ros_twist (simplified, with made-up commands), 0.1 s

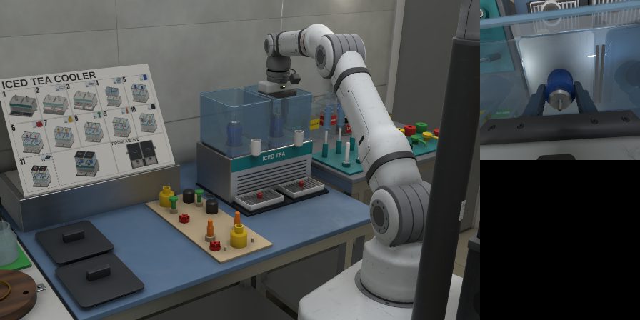R 665 -326 191, -1 0 -100, 20 98 0, 44. Camera -405 960 691, 64 -68 -35, -72 -69 2

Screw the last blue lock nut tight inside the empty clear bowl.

twist: {linear: {x: 0.000, y: 0.000, z: 0.000}, angular: {x: 0.00, y: 0.00, z: 0.00}}
gripper: {position: 0.059}
